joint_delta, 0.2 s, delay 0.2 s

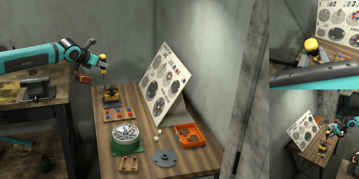R joints -42 -12 107 11 32 166, 528 455 235, 52 61 -60, 76 -64 0, 33. Camera 748 -791 826, -4 86 -51, 100 4 -2

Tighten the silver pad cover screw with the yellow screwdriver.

R516504484577532406490
